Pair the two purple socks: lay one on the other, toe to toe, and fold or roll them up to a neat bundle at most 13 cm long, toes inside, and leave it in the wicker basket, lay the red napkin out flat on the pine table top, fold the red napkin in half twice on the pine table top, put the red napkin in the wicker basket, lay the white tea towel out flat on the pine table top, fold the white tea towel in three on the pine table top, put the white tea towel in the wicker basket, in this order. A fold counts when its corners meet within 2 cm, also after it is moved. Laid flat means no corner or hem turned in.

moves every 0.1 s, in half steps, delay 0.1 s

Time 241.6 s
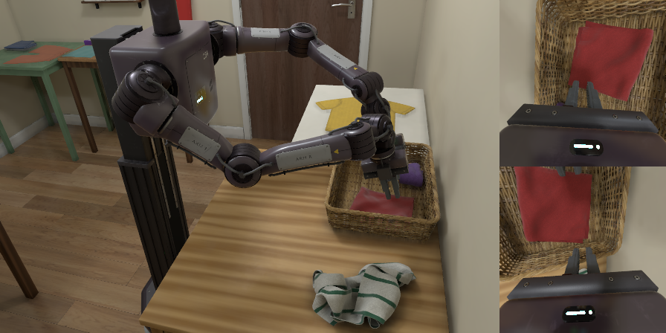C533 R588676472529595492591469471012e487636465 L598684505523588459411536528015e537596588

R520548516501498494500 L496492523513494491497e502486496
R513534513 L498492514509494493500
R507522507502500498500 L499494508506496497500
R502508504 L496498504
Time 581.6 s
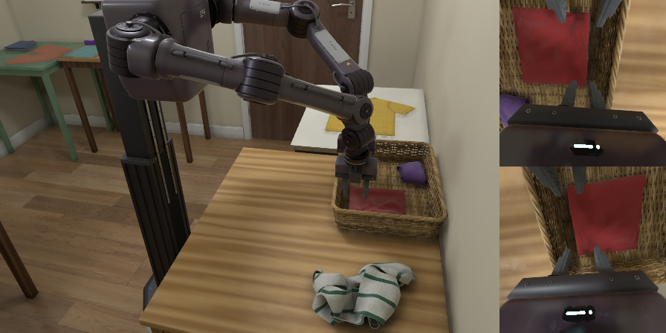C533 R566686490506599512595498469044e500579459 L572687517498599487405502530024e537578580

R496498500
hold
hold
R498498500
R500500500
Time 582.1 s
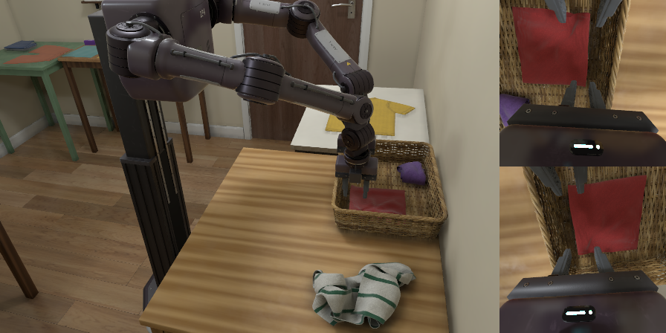C533 R566686490506599512595498470044e500579459 L572687517498599487405502530024e537578580

hold
hold
hold
R490472501 L490472501
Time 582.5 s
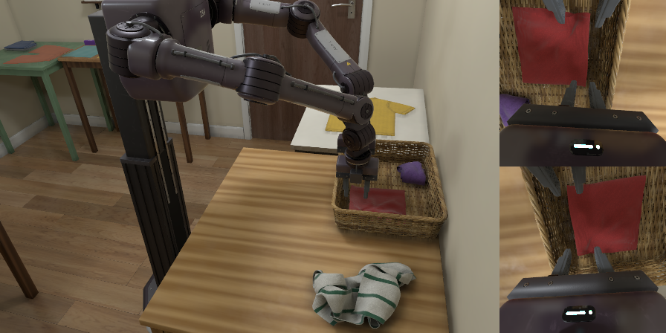C533 R567686490506599512595498470044e500580460 L572687517498599487405502530024e537578580

R482448502 L483444506500500500503
R474438499 L473428515502500500500
R463440494498500502500 L460428524504500500508
R454452483496500502500 L448438540504500500500e502460552
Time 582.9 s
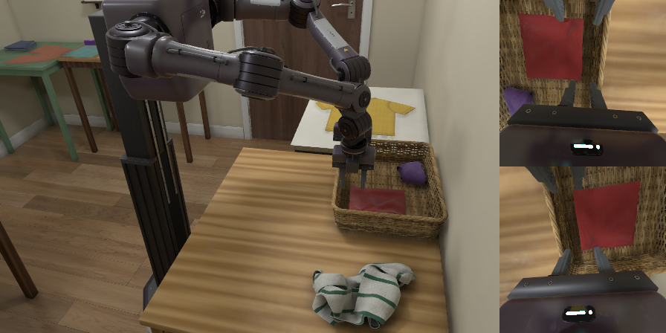C533 R563676490506599512595498470044e499574453 L568675519498599487405502530031e538572586

R447470473494500503500 L437452555506500499505e496462559
R444480468492500505500 L430460562508500499500
R442482464492500505500 L428464564508500499506
R442484464494500503500 L427464566508500501500
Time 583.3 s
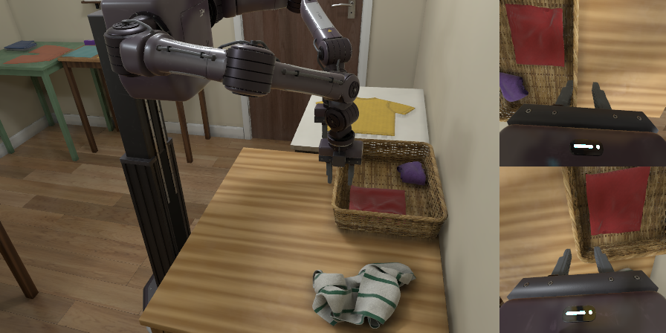C533 R552669484504600507595498470044e495567442 L554665531499600492405502530042e537564600

R442484464494500503500 L428462564508500501506
R444484466492500505500 L430466562508500499500
R448486469492500505500e483482476 L438470557508500499500e482484542
R461490478e488484483 L452478543e485484530
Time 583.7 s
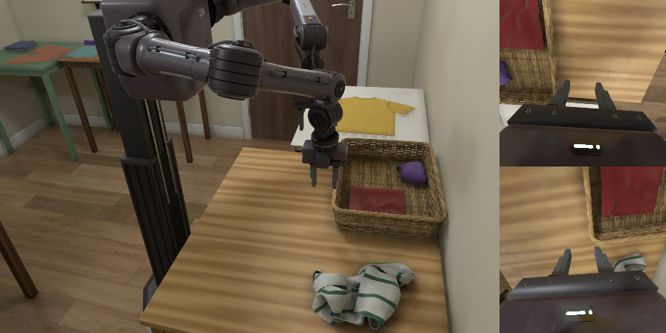C533 R540666477501600502595499470044e489564433 L539657545500600497405501530049e533560614

R474494487498500502500e491494487 L469484527504500502500
R489496491 L485492512
R496500496
hold
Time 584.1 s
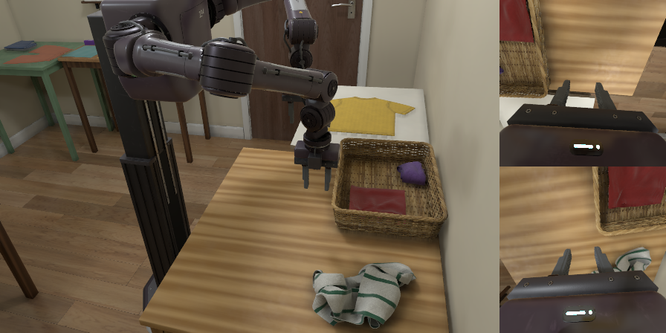C533 R535665474500600500595500470044e486562430 L533654551500600500405500530049e531558619

hold
B500499500
B500493500
B500481500
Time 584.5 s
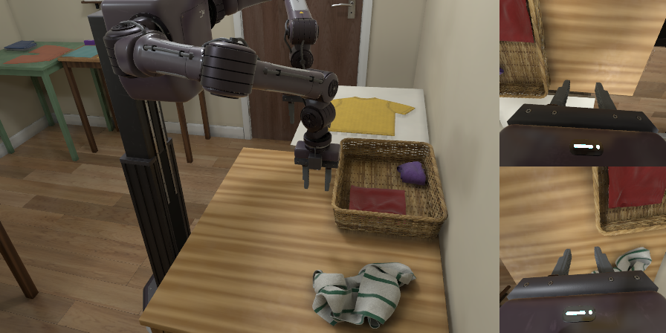C533 R535665474500600500595500470044e486562429 L533654550499600500405500530049e531558618

B500467500
R495500488 B500456500
B500448500
L496498496 B500445499
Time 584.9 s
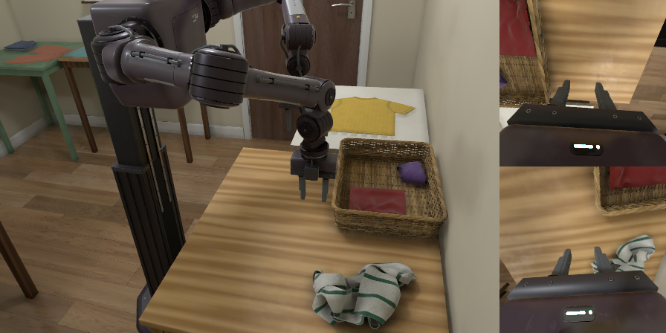C533 R531665459500600500595500470044e482562417 L529654535499600500405500530049e527558605

B500446500
B500451500
B500458500
B500469500
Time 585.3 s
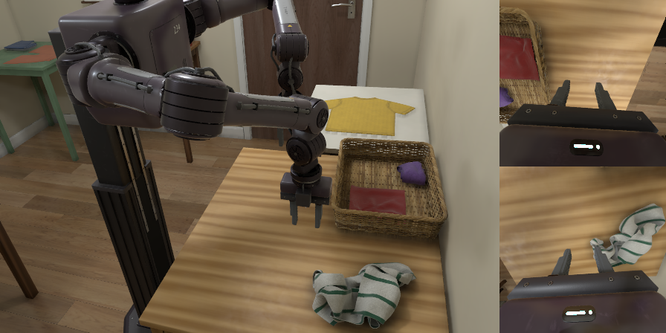C533 R523665436500600500595500470044e475561395 L521654513500600500405500530049e520558584

B500481500
hold
hold
R500506496500490500500 B500500500
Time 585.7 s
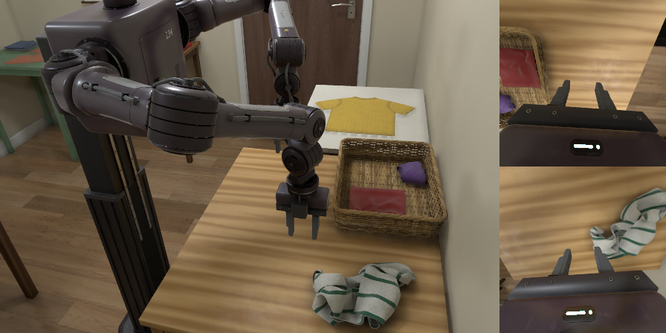C533 R521665429500600501595500470044e472562386 L519654506500600500405500530049e516558575

R498516480500480500497
R496524464500474500500
R496526460500470498500
R498528464500466498500
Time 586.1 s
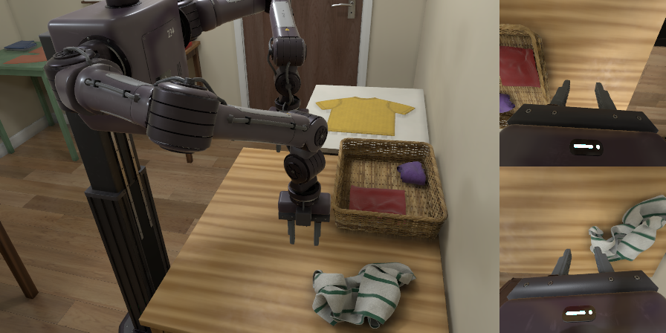C533 R521669425500600500599500485044e471562385 L519654506500600500405500530049e517558575

R501528468500466500497
R499528468500466500500
R498528466500466500500
R498528466500466500500
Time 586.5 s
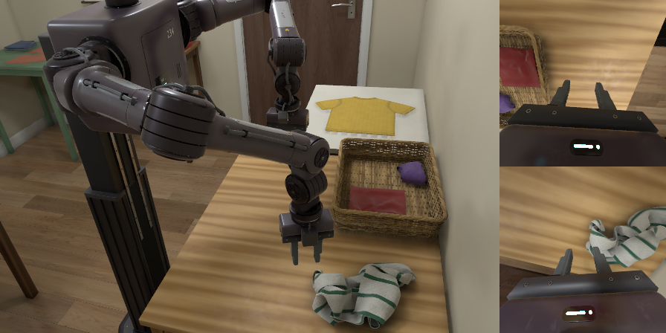C533 R521676417500600500599500512039e470564383 L519654506499600500405500530049e517558574

R498528466500466498497
R496528466500466498500
R498526466500466500500e500518500
R498526466498466500500e494526497
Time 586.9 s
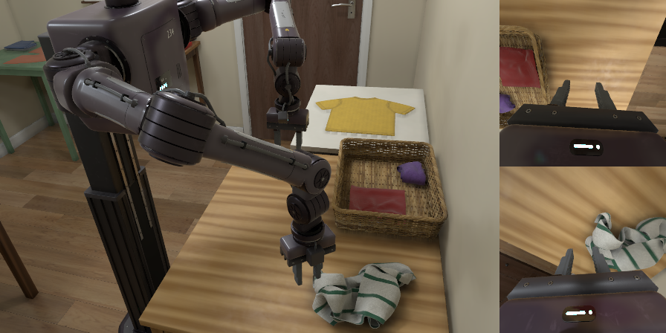C533 R521682409500600500593500537036e469565382 L519654506500600500405500530049e517558574

R498526466498466498496e496528496
R498526466500468498500e498524498
R497524470500472500500e496518500
R498518480500480500500e498516502
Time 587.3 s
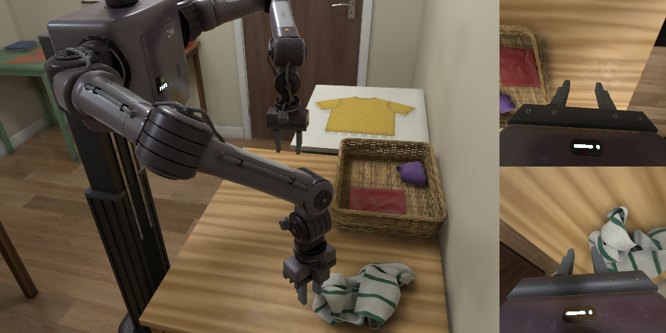C533 R521688402500600500581500559032e467570381 L519654506500600500405500530049e517558574

R499510488500488500500e500508504
R499502494500494500500
hold
hold
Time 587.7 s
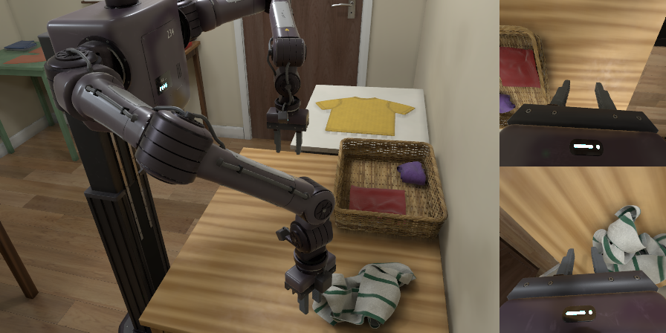C533 R521690399500600500575500566032e467572381 L519654506500600500405500530049e517558574

hold
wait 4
R500512502500500500503
R504526502500500500505
R506528503
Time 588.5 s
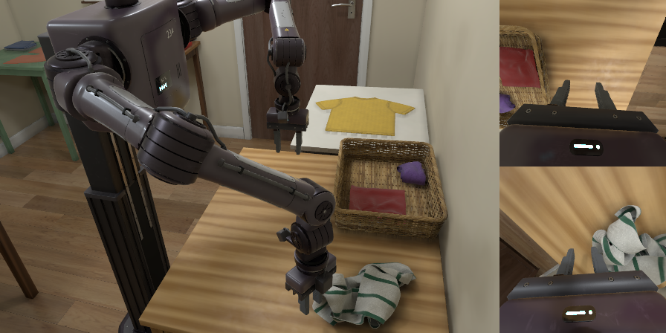C533 R522692400500600500575500566032e468573381 L519654506500600500405500530049e517558574

R511524507
R511522511
R509518511
R503520508
